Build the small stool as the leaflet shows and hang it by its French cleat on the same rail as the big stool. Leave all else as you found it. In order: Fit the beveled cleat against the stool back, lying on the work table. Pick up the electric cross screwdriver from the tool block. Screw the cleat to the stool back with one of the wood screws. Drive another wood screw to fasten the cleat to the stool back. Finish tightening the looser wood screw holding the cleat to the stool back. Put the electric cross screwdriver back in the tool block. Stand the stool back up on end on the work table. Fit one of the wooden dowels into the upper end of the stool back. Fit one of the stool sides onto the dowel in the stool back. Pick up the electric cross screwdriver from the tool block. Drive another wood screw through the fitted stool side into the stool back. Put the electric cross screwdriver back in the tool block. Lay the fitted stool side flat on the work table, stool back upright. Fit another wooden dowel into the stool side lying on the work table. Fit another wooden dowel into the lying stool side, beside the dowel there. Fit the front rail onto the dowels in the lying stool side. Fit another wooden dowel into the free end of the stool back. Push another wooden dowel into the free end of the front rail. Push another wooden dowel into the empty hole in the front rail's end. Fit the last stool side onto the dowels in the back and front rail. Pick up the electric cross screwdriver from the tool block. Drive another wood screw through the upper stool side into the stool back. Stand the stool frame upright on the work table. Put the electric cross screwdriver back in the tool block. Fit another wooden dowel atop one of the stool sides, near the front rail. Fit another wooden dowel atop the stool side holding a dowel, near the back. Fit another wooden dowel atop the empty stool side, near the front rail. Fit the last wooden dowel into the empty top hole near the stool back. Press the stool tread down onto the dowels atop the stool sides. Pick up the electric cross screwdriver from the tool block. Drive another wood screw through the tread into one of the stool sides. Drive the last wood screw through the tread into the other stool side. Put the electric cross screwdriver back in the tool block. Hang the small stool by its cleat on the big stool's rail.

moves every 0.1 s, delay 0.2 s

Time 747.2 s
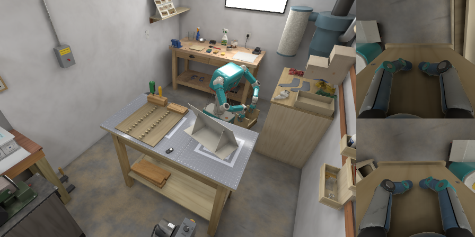C539 R709930765501600500499500600021t500484622i517500622m500518623r481500623e641859744 L759931815501600499600499500022t500516621i517500622m500481622r481500622e778861884

R499475501t499527481i460503463m498457457r542502459e499476503 L500475501i461499465m499540463r542499462e497476500
R499474501t499527481i460503463m498457457r542502459e499476503 L499475501i461498465m499540462r542499461e497476500
R499474500t499527481i460503463m498457457r542502459e499476503 L499475501i461498465m499540462r542499461e497476500
R499475500t499527481i460503463m498457456r542502459e499477503 L499475501i461498465m499540462r542499461e497477500
R499476501t499527481i460503463m498457456r542502459e499478503 L500476501i461498465m499540462r542499461e497478499
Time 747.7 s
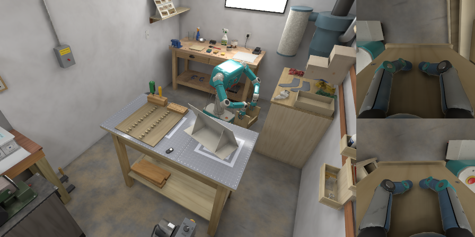C539 R709919765501600500499500600021t500484622i517500622m500518623r481500623e641847746 L759920815501600498600499500022t500516621i517500622m500481622r481500622e776849884

R499475501t499527481i460503462m498457456r542502459e499478502 L500476501i461498465m499540462r542498461e497478500
R500475501t499527481i460503463m498457457r542502459e499478502 L500476501i461498465m499540462r542498461e497477500
R500476500t499527481i460503463m498457457r542502459e500478503 L500476501i461498465m499540462r542498461e497477499
R499476501501500500500t499527481i460503463m498457457r542502459e499478503 L499476501501500500500i461498465m499540462r542498461e497477499
R498476501i460503463m498457457r542502459e499478502 L499476501i461498465m499540462r542498461e497478499
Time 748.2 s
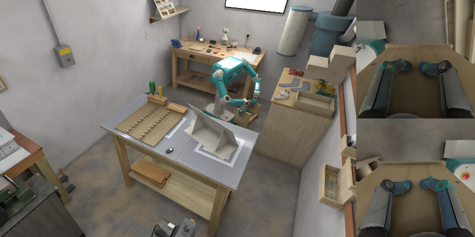C539 R709908766501600500499500600021t500484622i517500622m500518623r481500623e641835748 L759909815501600499600499500022t500516621i517500622m500481622r481500622e774837884

R499477501t499527481i460503463m498457457r543502457e499479503 L499478501i461498465m499540462r542498461e496479500
R499480500t499527482i460503463m498457457r543502457e500480504 L499481501i461498465m499540462r542498461e495480499
R499483500t499527482i460503463m498457457r543502457e500483504 L499484501i461498465m499540462r542498461e496483499
R499488501t499527482i460503463m498457457r543502458e500491503 L499488502i461498465m499540462r542498461e497490499
R499492501t499527481i460503463m498457456r543502458e500497501 Li461498465m499540462r542498461e499496500
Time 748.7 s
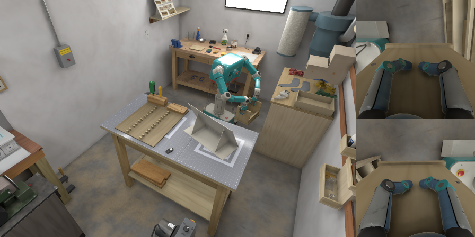C539 R709899766501600500499500600021t500484622i518500622m500518623r481500623e640824750 L758900815500600499600500500022t500516621i517500622m500481622r481500622e771826884

Rt499527481i460503463m498457456r543502458e500499499 Li461498465m499540462r542498461
R499494500500501500500t499527481i460503463m498457456r543502457 Li461498465m499541462r542498461
Ri460503463m498457456r543502458 Li461498465m499541462r542498461
R500494500t499527481i460503463m498457455r542503459 Li461498465m499541461r542498461
Rt499527481i460503463m498457455r542503459 Li461498465m499541461r542498461
R500492500t499527482i460503463m498457456r542503459 L500493500i461498465m499541461r542498461
R500488500t499527482i460503463m498457456r542503459e500492499 L500489500i461498465m499541461r542498461e500493499
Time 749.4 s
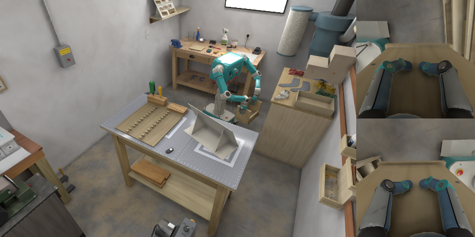C539 R709898766501600500499500600021t500484622i518500622m500518623r481500623e640822751 L758898816500600499600500500022t500516621i517500622m500481622r481500622e771823884

R500484500t499527482i460503463m498457456r542503459e500487500 L500484500i461498465m499541461r542498460e499487499
R500479500t499527482i460503463m498457456r542503459e499483501 L500480501i461498465m499541461r542498460e498482499
R499476500t499527482i460503463m498457456r542503459e499480502 L499477501i461498465m499541461r542498460e498480500
R499472500t499527481i460503463m498457455r542503459e499477501 L499473501i461498465m499541461r542498460e499477500
R499469501t499527482i460503463m498457455r542503459e498476500 L499470501t500474482i461498465m499541461r542498461e500476501
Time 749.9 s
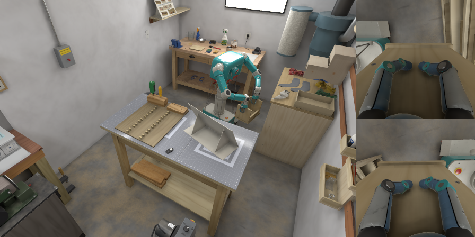C539 R709892766501600500499500600021t500484622i518500622m500518623r481500623e640818751 L758893815500600499600500500022t500516621i517500622m500481622r481500622e770819884

R499470501t499527482i460503463m498457456r542503459e498477500 L500471501i461498465m499541461r542498461e500477501
R500473500t499527482i460503463m498457456r542503459e499478501 L500474501i461498465m499541461r542498461e499478500
R499476500t499527482i460503463m498457456r543503458e499479501 L499476501i461498465m499541461r542498460e498478500
R499475500t499527482i460503463m498457455r542503459e499478501 L499475501i461498465m499541461r542498460e499478500
R499476501t499527482i460503463m498457455r542503459e499479501 L500476501i461498466m499541461r542498461e498478500
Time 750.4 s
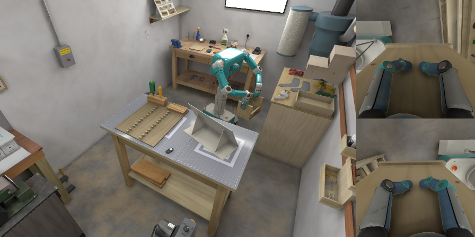C539 R709879766501600500499500600021t500484622i518500622m500518623r481500623e640806752 L758880815500600499600500500022t500516621i517500622m500481622r481500622e770807885

R499475501t499527482i460503463m498457455r542503459e499479501 L500476501i461498466m499541461r542498461e499478500
R499476501t499527482i460503463m498457457r542503459e499479501 L500476501i461498465m499541461r542498460e499479500
R499474500t499527482i460503463m498457456r542503459e499478500 L500475501i461498465m499541461r542498460e499479500
R499475500t499527482i460503463m498457456r542503459e499479501 L499475501i461498465m499541460r542498460e499479500
R499476500t499527482i460503463m498457456r542503458e499479501 L499476501i461498465m499541460r542498460e499478499
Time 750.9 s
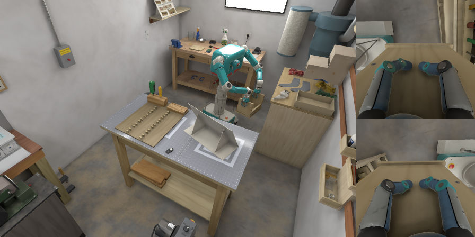C539 R709868766501600500499500600021t500484622i518500622m500518623r481500623e640794753 L758869815500600499600500500022t500516621i517500622m500481622r481500622e769795885

R499475501t499527482i460503463m498457456r542503459e499478501 L499476501i461498465m499541460r542498460e499478500
R499473501t499527482i460503463m498457456r542503459e499478500 L499474501i461498465m499541460r542498460e499478500
R499474500t499527482i460503463m498457456r542503459e499478500 L499475501i461498465m499541460r542498460e499479500
R499476501t499527482i460503463m498457456r542503459e499479500 L499476501i461498465m499541460r542498460e499479500
R499475501t499527482i460503463m498457455r542503459e499479500 L499476501i461498465m499541460r542498460e500479500
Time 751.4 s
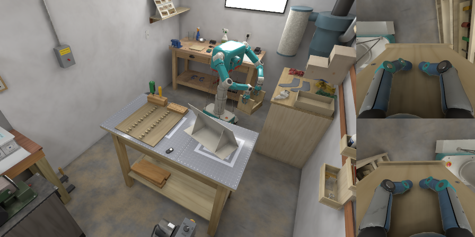C539 R709857766501600500499500600021t500484622i518500622m500518623r481500623e640783754 L758857815500600499600500500022t500516621i517500622m500481622r481500622e768784885

R499475501t499527482i460503463m498457456r542503458e499479500 L499475501i461498465m499541460r542498460e500479500
R499475501t499527482i460503463m498457456r542503458e499479500 L499476501i461498465m499541460r542498460e499479500
R499475501t499527482i460503463m498457456r542503459e499479501 L499476501i461498465m499541460r542498460e499479500
R499475500t499527482i460503463m498457456r542503458e500479501 L500476501i461498465m499541460r542498460e499479500
R499474501t499527482i460503463m498457455r542503459e500479500 L500475501i461498466m499541460r542498460e500478500
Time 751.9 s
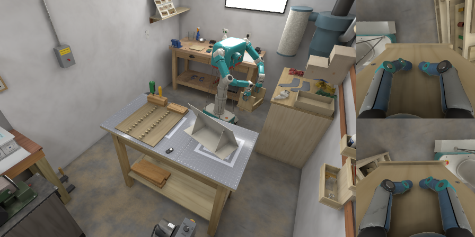C539 R709846766501600500499500600021t500484622i518500622m500518623r481500623e639772754 L758847815500600499600500500022t500516621i517500622m500481622r481500622e767773885

R499475501t499527482i460503463m498457456r542503459e499479500 L499475501i461498466m499541460r542498460e500478500
R499476501t499527482i460503463m498457456r542503458e500479501 L499476501i461498466m499541460r542498460e499479499
R499479500t499527482i460503463m498457456r542503459e500480502 L499479501i461498466m499541460r542498460e498480499
R499483500t499527482i460503463m498457456r542503459e500484502 L500484501i461498466m499541460r542498460e498484499
R499488501t499526482i460503463m498457456r542503459e500492502 L500489501t500474483i461498466m499541460r542498460e498491499
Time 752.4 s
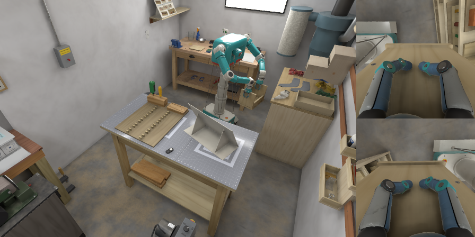C539 R709835766501600500499500600021t500484622i518500622m500518623r481500623e639761755 L758836815500600499600500500022t500516621i517500622m500481622r481500622e766762885

Rt499526482i460503463m498457456r542503458e500498501 L499493502i461498466m499541460r542498460
Rt499526482i460503463m498457456r543503456 Li461498466m499541460r542498460
R499494500t499526482i460503463m498457455r542503458 Li461498465m499541459r542498459
R499494500t499526482i460503463m498457455r542503459 Li461498465m499541459r542498459
Rt499526482i460503463m498457455r542503458 Li461498465m499541459r542498459
Rt499526482i460503463m498457455r542503458 L500495501i461498465m499541459r542498459
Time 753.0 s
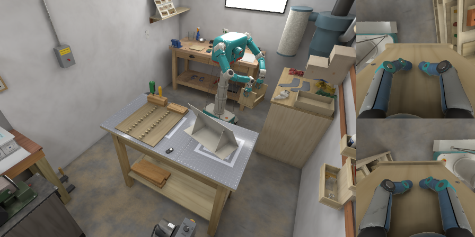C539 R709833766501600500499500600021t500484622i518500622m500518623r481500623e639757756 L758834815500600499600500500022t500516622i517500622m500481622r481500622e766758885

Rt499526482i460503463m498457455r542503458 Li461498465m499541459r542498459 B500500498
Rt499526482i460503463m498457456r542503458 Li461498465m499541459r542498459 B500500492
Rt499526482i460503463m498457456r542503458 Li461498465m499541459r542498459 B500500483
Rt499526482i460503463m498457456r542503458 Li461498465m499541459r542498459 B500500473
Rt499526482i460503463m498457456r542503458 L498495501i461498465m499541459r542498459 B500499464
R498495500t499526482i460503463m498457456r542503458 Li461498465m499541459r542498459 B500497456
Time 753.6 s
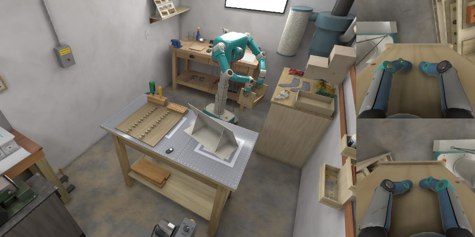C539 R706833765501600500502500600021t500484622i518500622m500518623r481500623e637757757 L757833813500600499600500497022t500516622i517500622m500481622r481500622e766758883

Rt499526482i460503463m498457455r542503458 L499496500i461498466m499541459r542498460 B500496450
Rt499526483i460503464m498457456r542503459 Li461498466m499541459r542498460 B500494444
R498495500t499526483i460503464m498457456r542503459 Li461498466m499541459r542498460 B500492438
Rt499526483i460503464m498457456r542503459 Li461498466m499541459r542498460 B500490434
Rt499526482i460503463m498457456r543503457 Li461498466m499541459r542498459 B501487429
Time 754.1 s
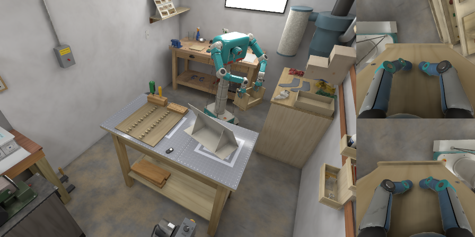C539 R688833759501600500521500598021t500484622i518500622m500518623r481500623e621757763 L747833796500600499598500478022t500516622i517500622m500481622r481500622e769758865

Rt499526482i460503463m498457456r542503458 L500496501i461498466m498541459r542498459 B502485425
Rt499526482i460503463m498457456r542503458 L499496500i461497466m498541459r542498459 B502482424
R499496500t499526483i460503464m498457456r542503459 Lt499475483i461497466m498541459r542498459 B502479425
Rt499526483i460503464m498457456r542503459 Li461497466m498541459r542498459 B503476424
Rt499526483i460503464m498457456r542503459 Li461497466m498541459r542498459 B503473427
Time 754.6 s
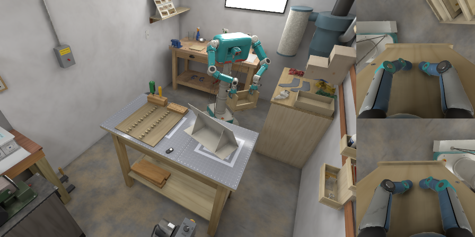C539 R659833756501600500548500588021t500484622i518500622m500518623r481500623e596757779 L726833775500600499588500452022t500516622i517500622m500481622r481500622e767758836

Rt499526482i460503463m498457455r543503457 Li461497466m498541459r542498459 B502470435
Rt499526483i460503464m498457455r542503459 Li461497466m498541459r542498459 B501467436
R500495502t499526482i460503463m498457455r542503458 Li461497466m498541459r542498459 B501465437
Rt499526483i460503464m498457456r543503457 Li462497466m498541458r542498459 B501461443
Rt499526482i460503463m498457456r543503457 L499496500i462497466m498541458r542498459 B501459453
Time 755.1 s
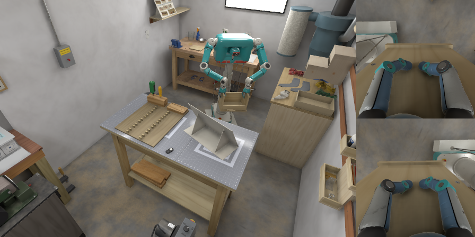C539 R629833760501600500572500569021t500484622i518500622m500518623r481500623e576757802 L699833759499600499569500427022t500516622i517500622m500481622r481500622e756758804

Rt499526483i460503464m498457456r542503459 Li462497466m498541458r542498459 B501456463
Rt499526483i460503464m498457455r542503459 Li462497466m498541458r542498459 B500453472
Rt499526483i460503464m498457456r543503457 Li462497466m498541458r542498459 B499451479
R501495500t499526483i460503464m498457456r543503458 L502496501i462497466m498541458r542498459 B499450481
Rt499526483i460503464m498457456r543503457 Li462497466m498541458r542498459 B498449484
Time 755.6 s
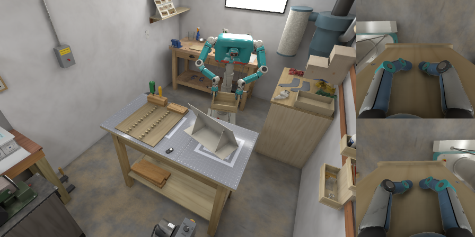C539 R610833767501600500585499552021t500484622i518500622m500518623r481500623e566757821 L677834750500600500552500415022t500516622i517500622m500481622r481500622e741758781

Rt499526483i460503464m498457455r542503459 Li462497466m498541458r542498459 B498447500
Rt499526483i460503464m498456454r542503459 Li462497466m498541458r542498459 B497446503
Rt499526483i460503464m498457456r542503459 L502495502i462497466m498541458r542498459
Rt499526482i460503463m498457456r542503458 Li462497466m498541458r542498459
Rt499526483i460503464m498457456r542503459 Li462497466m498541458r542498459
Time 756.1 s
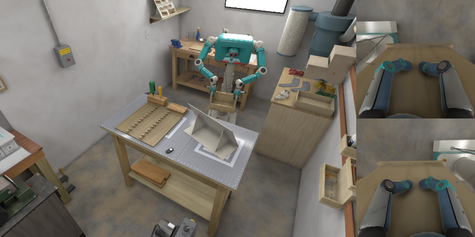C539 R605833769501600500588500548021t500484623i518500622m500518623r481500623e564757826 L672833749499600499547500412022t500516622i517500622m500481622r481500622e736758775

Rt499526483i460503464m498457456r542503459 Li462497466m498541458r542498459
Rt499526483i460503464m498457456r542503459 Li462497466m498541458r542498459
Rt499526483i460503464m498457456r542503459 Li462497466m498541458r542498459
Rt499526483i460503464m498457456r542503459 Li462497466m498541458r542498459
Rt499526483i460503464m498457456r542503459 Li462497466m498541458r542498459
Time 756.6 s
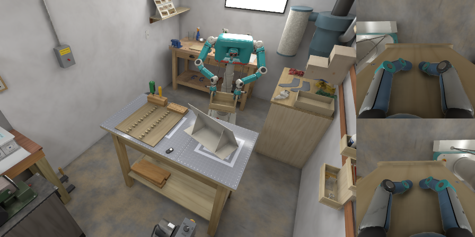C539 R605833769501600500587500548021t500484622i518500622m500518623r481500623e564757825 L673833749499600499548500412022t500516622i517500622m500481622r481500622e737758776

Rt499526483i460503464m498457456r542503459 Li462497466m498541458r542498459
R500495501500500500500t499526483i460503464m498457456r542503459 L500496501500500500500i462497466m498541458r542498459 B500500500
R500494501500500501500t499526483i460503464m498457456r542503459 L500495501i462497467m498541458r542498459
R499494499499500501500t499526483i460503464m498457457r543503456 L499493500499499499500i462497467m498541458r542498459
R496494501498501501500t499526483i460503464m498457456r542503459 L495491499498500500500i462497466m498541458r542498459
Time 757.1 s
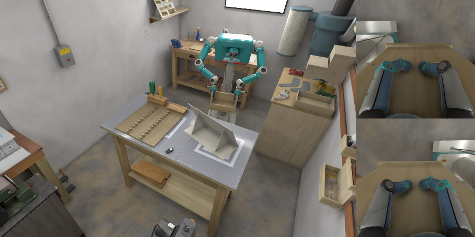C539 R607832767501600499586500551021t500484623i518500622m500518623r481500623e564757824 L674833748500600500550500413022t500516622i517500622m500481622r481500622e737758776

R496493501497501501500t499526483i460503464m498457456r542503458 L496490499497500501500i462497466m498541457r541498460
R499493495496500502500t499526483i460503464m498457456r542503459 L499492495496499501500i462497467m498541458r542498460
R499493490495500502500t499526483i460503464m498457456r542503459 L499493491495499501500i462497466m498541457r541498460
R498492488494500502500t499526483i460503464m498457457r542503458 L498491489493499502500i462497466m498541457r541498460
R497491488492500503500t499526482i460503463m498457456r542503457 L497489489492499502500i462497466m498541457r541498460
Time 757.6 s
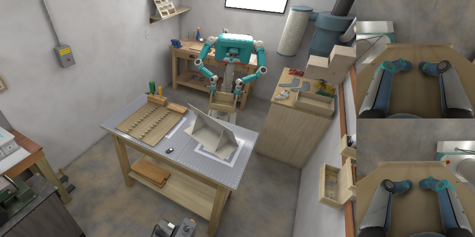C539 R604831766499600494587504549021t500484623i518500623m500518623r481500623e563757825 L671832747498600495548496412022t500516622i517500622m500481622r481500622e737757775

R497489487491500504500t499526483i460503464m498457456r542503459 L497488487491499503500i462497467m498541458r542498459
R496487485490501504500t499526483i460503464m498457457r542503459 L496487485490499503500i462497466m498541457r541498460
R495486483489501504500t499526483i460503464m498457457r543503457 L496486483489500503500i462497466m498541457r541498460
R495486483489500504500t499526483i460503464m498457455r542503459 L496485483488500503500i462497466m498541457r541497460
R495484484488500504500t499526483i460503464m498457455r542503459 L496483484488499503500i462497467m498541458r542498459
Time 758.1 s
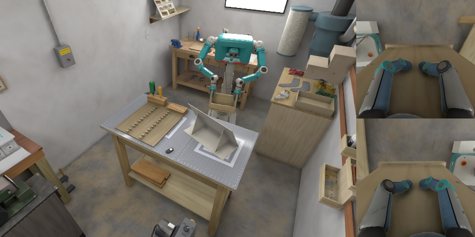C539 R602828758494598479587515547021t500484623i518500623m500518623r481500623e562755825 L669828738494598479549484414022t500516622i517500622m500481622r481500622e738756774

R495483484488501504500t499526482i460503463m498457456r543503456 L496482485488499504500i462497467m498541459r542498459
R495483484488501504500t499526483i460503464m498457457r543503456 L496482484488499504500i462497466m498541457r541497460
R495482484488501504500t499526483i460503464m498456454r542503459 L496482484488500503500i462497466m498541457r541497460
R495481485488501504500t499526483i460503464m498457455r542503459 L496480485488500503500i462497466m498541457r541497460
R496480486488501504500t499526483i460503464m498457456r542503459 L497479486488499504500i462497467m498541459r542498459
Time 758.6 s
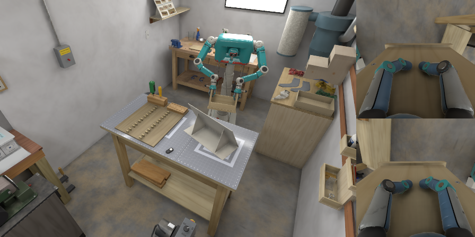C539 R599822747489590458585530543021t500484623i518500623m500518623r481500623e561754824 L666821728488590459550470419022t500516622i517500622m500481622r481500622e739755773

R496479486488501504500t499526483i460503464m498457457r542503459 L497479486488499504500t499475484i462497467m498541458r542498459
R495478486488501504500t499526483i460503464m498457457r542503459 L497478486488500504500i462497466m498541457r541497460
R495477487488501504500t499526483i460503464m498457456r542503459 L497477487488500504500i462497466m498541457r541497460
R495477488488501504500t499526483i460503464m498457456r542503459 L497476488487499504500i462497466m498541457r542498458
R496476488487501504500t499526483i460503464m498457457r542503459 L498475489487499504500i462497466m498541457r542498458
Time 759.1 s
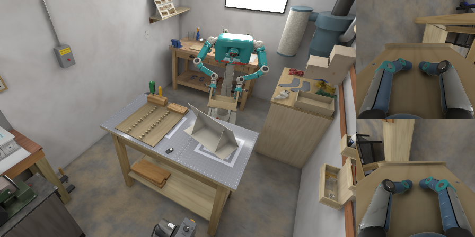C539 R597812738484579441583543535021t500484623i518500623m500518623r481500623e560753824 L664812719483579441552457427022t500516622i517500622m500481622r481500622e740753772

R496475488487501505500t499526483i460503464m498457457r542503459 L498475489487500504500i462497466m498541457r541497460
R496475489488501504500t499526483i460503464m498457457r542503459 L499475489487500504500i462497466m498541457r541497460
R496474490487501504500t499526483i460503464m498457457r542503458 L499474490487500504500i462497466m498541457r542498458
R496474491487501504500t499526483i460503464m498457457r542503459 L499473491487499504500i462497467m498541458r542498459
R496473492487501504500t499526483i460503464m498457457r542503459 L499472492487499504500i462497467m498541458r542498459
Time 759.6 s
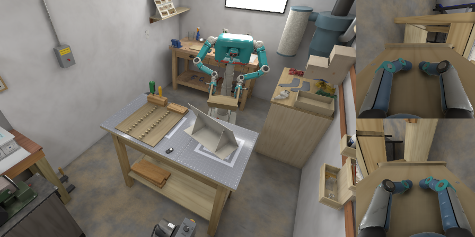C539 R595801730480564426580554525021t500484623i518500623m500518623r482500623e559752824 L662801711479564426555445437022t500516622i517500622m500481622r481500622e741752771

R497472493487501504500t499526483i460503464m498457457r542503459 L499472493487500504500i462497466m498541457r541497460
R497472493487501504500t499526483i460503464m498457457r542503459 L500472493487500504500i462497466m498541457r541497460
R497472494487501504500t499526483i460503464m498457457r542503459 L500471494487500504500i462497466m498541457r542498458
R497471494486501504500t499526483i460503464m498457457r542503459 L500470494486499504500i462497467m498541458r542498459
R497470496486502504500t499526483i460503464m498457457r542503459 L500470495486500504500i462497466m498541457r542497458
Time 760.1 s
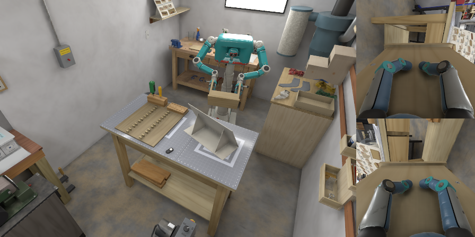C539 R594789725477546414577563513021t500483623i518500622m500518623r482500623e558751824 L660788706476546414559437450022t500516622i517500622m500481622r481500622e742751771

R497470497487502504500t499526483i460503464m498457457r542503459 L501470496487500504500i462497466m498541457r541497460
R498470497487501504500t499526483i460503464m498457457r542503459 L501470497487500504500i462497466m498541457r542497458
R498470497486501504500t499526483i460503464m498457457r542503459 L501469498486499504500i462497466m498541457r541497460
R498470499486501504500t499526483i460503464m498457457r542503459 L502469499486499504500i462497467m498541458r542497459
R499469500486501504500t499526482i460503464m498457457r542503458 L502469500486500504500i462497467m498541458r541497460
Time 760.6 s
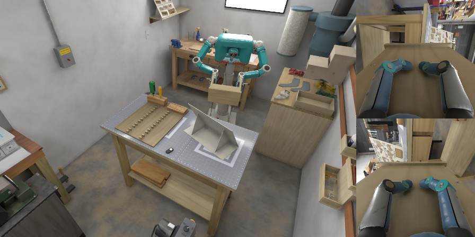C539 R593775721475525407573568499021t500483623i518500622m500518623r482500623e557750824 L659774702473525407563431464022t500517622i517500622m500481622r481500622e743750770

R499469501486502504500t499526482i460503464m498457457r542503458 L503468500486500504500i462497467m498541458r541497460
R499468501486502504500t499526482i460503464m498457457r542503458 L503468501486500504500i462497467m498541459r542497459
R499469502486501504500t499526482i460503464m498457457r542503458 L503469502486499504500i462497467m498541458r542497459
R499468503486501504500t499526482i460503463m498457457r542503458 L503469504486499504500i462497467m498541458r542497459
R499468504486501504500t499526482i460503464m498457457r542503458e499497498 L503468505486500504500i462497466m498541458r541497459e502496497
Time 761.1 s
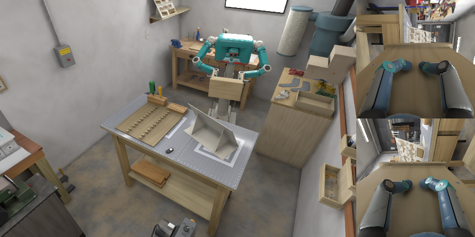C539 R593760720474503403569571484021t500483623i518500622m500518623r482500623e557750824 L659759701473503404567429479022t500517622i517500622m500481622r481500622e744750770

R500468505486502504500t499526482i460503463m498457457r542503458e499497498 L503468505486500504500i462497467m498541459r542497459e502495497
R500469506486502504500t499527482i460503464m498457457r542503458e500498498 L504469505486500504500i462497467m498541457r541497460e501496498
R501469507486501504500t499527482i460503463m498457457r542503457e500498498 L504469507486500504500i462497467m498541458r542497459
R501468508485501504500t499527482i460503463m498457457r542503457e500498498 L504469508486500504500i462497467m498541459r541497460
R501468509485502504500t499527482i460503463m498457457r542503458e501498498 L505469509486500504500i462497467m498541459r542497459
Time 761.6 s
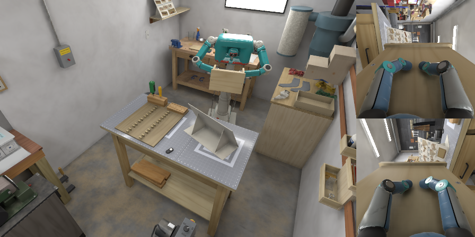C539 R593745721475481405565570469021t500483623i518500622m500518623r482500623e555748824 L660745703473481406571430494022t500517622i517500622m500481622r482500622e745748769

R501469509486501504500t499527482i460503463m498457457r542503458e500497498 L505469510486499504500i462497467m498541459r542497459
R501469510486501504500t499527482i460503463m498457457r542503458e500497498 L505470510486499504500i462497467m498541459r542497459
R501470511486502503500t499527482i460503464m498457457r542503457e501498497 L505471511486500504500i462497467m498541460r542497459
R502470512486502503500t499527482i460503463m498457457r542503458e501497497 L506470512486500504500i462497467m498541460r542497459
R503471513486501504500t499527482i460503463m498457457r542503458e500497497 L506471513486500504500i462497467m498541458r541497459
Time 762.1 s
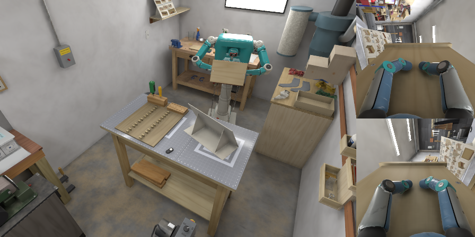C539 R594731725477460411561565454021t500483623i518500622m500518623r482500623e554747823 L661731707475459412575435509022t500517622i517500622m500481622r482500622e745746768

R502471514485501504500t499527482i460503463m498457457r542503458e500496497 L506472514486500504500i462497467m499541457r541497460
R502472514486501504500t499527482i460503464m498457457r542503458e500497497 L506473515486500504500i462497467m498541459r541497460
R503471515486501503500t499527482i460503463m498457457r542503457e500496497 L506473515486500504500i462497467m498541459r542497459
R503472516486502503500t499527482i460503463m498457457r542503456e500495496 L506474516487500504500i462497467m498541460r542497459
R503473516486502504500t499527482i460503463m498457457r542503458e500495496 L507474517487500504500i462497467m498541460r542497459
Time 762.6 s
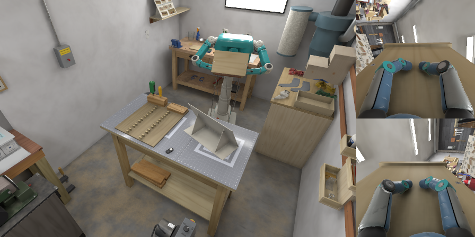C539 R596718732480440422557557441021t500483623i518500622m500518623r482500623e554745823 L663718714478440423579443522022t500517622i517500622m500481622r482500622e746744767

R503474517486501503500t499527482i460503464m498457458r542503459e500496497 L507475517486500504500i462497467m499541458r541497459
R504475518486501503500t499527482i460503464m498457458r543503456e500496497 L507476518486500504500i462497467m499541457r541497460
R504475518486501503500t499527482i460503464m498457458r542503459e500495496 L507476519487500504500i462497467m498541459r541497460
R504476519486501503500t499527482i460503464m498457458r542503459e500495496 L508477519487500504500i462497467m498541460r542497459
R504477520486501503500t499527482i460503464m498457458r542503459e500494496 L507478519486500504500i462497467m499541459r541497460
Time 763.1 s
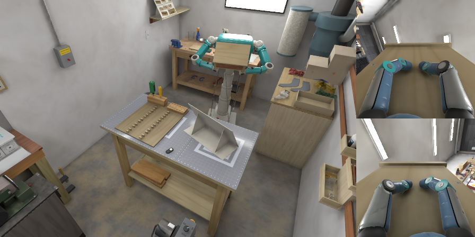C539 R599706740484424437554546430021t500483623i518500622m500518623r482500623e553743822 L665706722482424438582454533022t500517622i517500622m500481622r481500622e747742765

R504478520486501503500t499527482i460503464m498457458r542503459e500494496 L507479520487500504500i462497467m498541459r541497460
R505479520487501503500t499527482i460503464m498457458r542503459e501495496 L508480520487500504500i462497467m499541459r541497459
R505479521487501503500t499527482i460503464m498457458r542503457e500495497 L508481521487500504500i462497467m499541459r541497460
R505480521487501503500t499527482i460503464m498457458r543503457e501495496 L508481521487500504500i462497467m499541459r541497460
R505481522487501503500t499527482i460503464m498457458r542503458e500494496 L508482522487500504500i462497467m499541459r541497460
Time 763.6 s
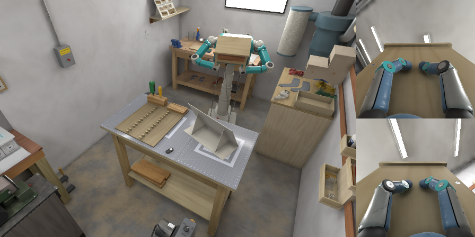C539 R602697750489411455552533421021t500483623i518500622m500518623r482500623e552740821 L669697732488411456585468542022t500517622i517500622m500481622r481500622e747739764

R505482522487501503500t499527482i460503464m498457458r542503458e500494496 L508483522487500504500i462497467m499541459r541497460
R505484522487501503500t499527482i460503464m498457458r542503458e500494496 L508484522488500504500i462497467m499541459r541497460
R505485522487501502500t499527482i460503464m498457458r543503456e500494496 L508486522488500503500i462497467m499541459r541497460
R505486521488501502500t499527482i460503464m498457458r543503456e500495497 L507487521488500503500i462497467m499541459r541497460
R505487520489501502500t499527482i460503464m498457458r542503458e500495497 L507488520489500503500i462497467m499541459r541497460
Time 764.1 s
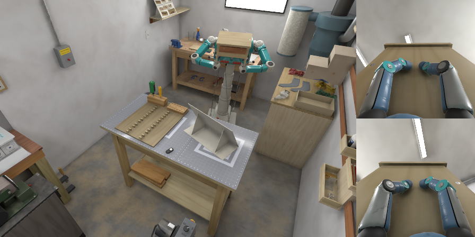C539 R605690762495403476551518416021t500483623i518500622m500518623r482500623e551738820 L672690744493403476586483547022t500516622i517500622m500481622r481500622e747737763

R504488518490501502500t499527482i460503464m498457458r542503458e500495497 L506489518491500503500i462497467m499541459r541497460
R504490516491501502500t499527482i460503464m498457458r543503457e500496498 L506491516492500503500i462497467m499541459r542497459
R503491514493501501500t499527482i460503464m498457458r543503456e500496498 L505492514493500502500i462497467m499541459r541497460
R502492511494501500500t499527482i460503464m498457458r543503456e501497498 L504493511494500501500i462497467m499541459r541497460
R502493509495501500500t499527482i460503464m498457458r542503457e501498498 L504494509495500501500i462497467m499541459r541497459
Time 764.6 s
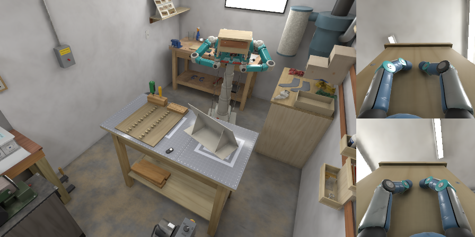C539 R608686771500400493550506414021t500483623i518500622m500518623r482500623e550736819 L675686753499400494587496550022t500516622i517500622m500481622r481500622e748734762

R501493507497501500500t499527482i460503464m498457458r543503457e501498498 L503494507497500501500i462497467m499541459r541497460
R500494505498501499500t499527482i460503464m498457458r542503457e500499499 L502495505i462497467m499541459r542497459
Rt499527482i460503464m498457458r543503457e501499498 L501495503499500500500i462497467m499541459r541497459
R500495502499501499500t499527482i460503464m498457458r542503457 L501496502i462497467m499541459r541497460
Rt499527482i460503463m498457458r543503456 Li462497467m499541459r541497460
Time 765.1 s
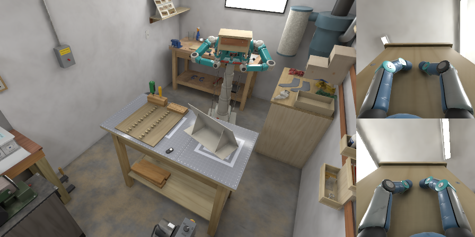C539 R609685775501400500550501414021t500483623i518500622m500518623r482500623e550735819 L676685757500400500587500550022t500516622i517500622m500481622r481500622e748733762

Rt499527482i460503463m498457458r543503456 Li462497467m499541459r542497459
Rt499527481i460503463m498457458r543503456 Li462497467m499541459r542497459
Rt499527481i460503463m498457458r543503456 Li462497467m499541459r542497459
Rt499527481i460503463m498457458r543503456 Li462497467m499541459r541497459 B507500500
Rt499527482i460503463m498457458r543503456 Li462497467m499541459r541497459 B519500500
R498497498t499527482i460503463m498457458r543503456 Li462497467m499541459r542497459 B530500502
